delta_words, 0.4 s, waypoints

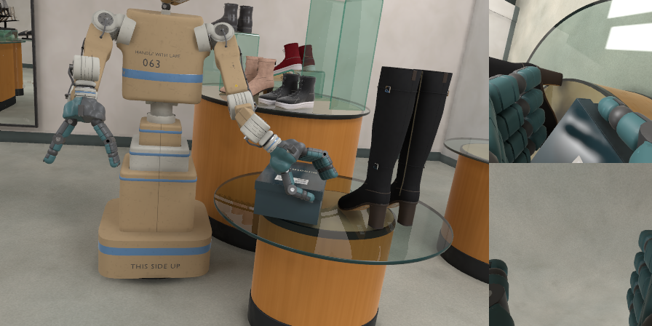R -453 375 1248, 4 98 -21, 98 0 19, 156, tips 0 -96 181, 43 93 184, 14 93 184, -14 93 184, -43 93 184. L 272 408 1298, 81 57 -14, -58 72 -39, 69, tips 0 50 180, 43 -46 184, 14 -46 184, -14 -46 184, -43 -46 184. Camera 548, 3 27 96, 100 -9 0

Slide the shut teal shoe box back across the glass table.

R right 0 tipaway 0t500500500i500500500m500500500r500500500l500500500 L right 1 away 26 ccw 3 tipright 1 open 1t500500500i500500500m500500500r500500500l500500500
